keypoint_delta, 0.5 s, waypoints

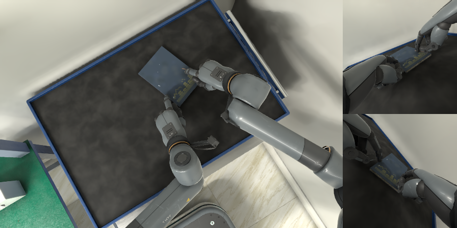R 102 951 254, -3 99 11, -78 -9 62, 0, tips 35 77 94, 29 110 121, 6 40 65, -13 38 60. L 11 964 147, 13 94 33, 60 19 -78, 0, tips 35 -78 94, 30 -111 120, 6 -40 65, -13 -38 59. Camera 1926, 0 99 16, 100 0 0

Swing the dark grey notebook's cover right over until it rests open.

R509505518510498510510498510t501500500i500498501m500500501r500499501 L498504503502502495502503495t500500500i499507502m500500500r500500500
